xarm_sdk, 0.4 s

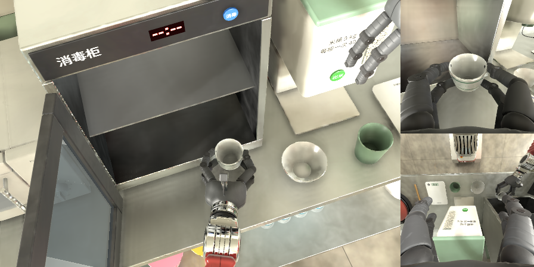R 471 8 489, 0 0 -100, 0 100 0, 126, tips 18 -74 147, 18 74 147, -18 74 147, -18 -74 147. L 577 273 101, 89 -36 -28, -38 -93 0, 61, tips 19 39 146, 18 -38 146, -18 -33 146, -18 35 146. Camera 104 406 1068, 50 -8 -86, -29 -95 -9
right.set_servo_cartesian([470.9, 7.9, 488.9, -180.0, -0.1, 180.0])
right.set_gripper_position(850)
right.move_thumb(18.4, -73.8, 146.7)
right.move_index(18.4, 73.6, 146.7)
right.move_middle(-18.4, 73.6, 146.7)
right.move_ring(-18.4, -73.6, 146.7)
left.set_servo_cartesian([576.6, 273.4, 101.2, -179.2, -73.9, -23.0])
left.set_gripper_position(411)
left.move_thumb(18.6, 39.1, 146.4)
left.move_index(18.4, -37.9, 146.3)
left.move_middle(-18.4, -32.7, 146.1)
left.move_ring(-18.4, 34.7, 146.0)

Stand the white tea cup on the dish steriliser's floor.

right.set_servo_cartesian([471.3, 7.8, 488.8, -180.0, -0.1, 180.0])
left.set_servo_cartesian([665.8, 324.0, 107.3, -180.1, -74.3, -12.2])
left.set_gripper_position(310)
left.move_thumb(18.4, 27.2, 144.6)
left.move_index(18.4, -20.8, 143.5)
left.move_middle(-18.4, -17.0, 142.5)
left.move_ring(-18.4, 21.7, 143.9)
